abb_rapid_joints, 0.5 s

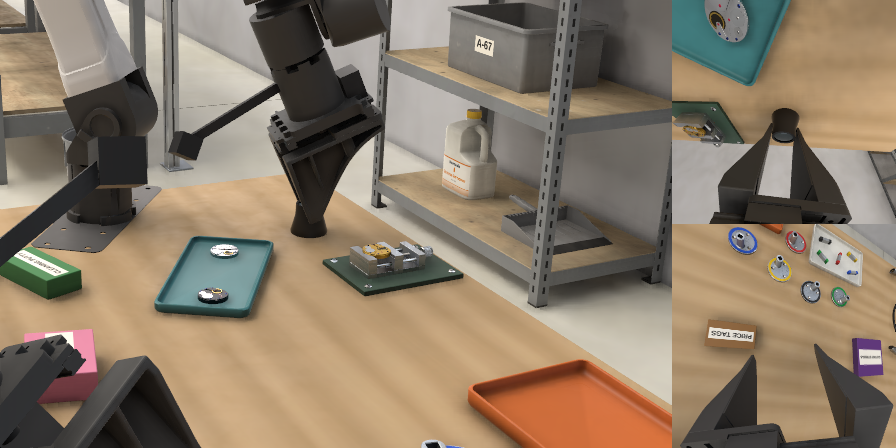R joints -30 -32 143 42 63 92, 313 -312 113, 58 18 -79, 76 -47 44, 75. L joints 1 -22 144 36 99 22, 272 307 27, 36 15 -92, -39 92 -1, 29. Camera 450 -722 397, -14 93 -35, 99 16 4
T_ROB_R: MoveAbsJ [-30.0,-32.3,143.5,41.6,63.3,91.9], vmax, fine, tool0;
T_ROB_R: g_MoveTo 75.0;
T_ROB_L: MoveAbsJ [0.6,-21.9,144.2,36.3,98.7,22.2], vmax, fine, tool0;
T_ROB_L: g_MoveTo 28.8;

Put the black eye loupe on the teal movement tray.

T_ROB_L: MoveAbsJ [1.6,-25.7,138.1,45.7,98.7,22.0], vmax, fine, tool0;
T_ROB_L: g_MoveTo 27.0;
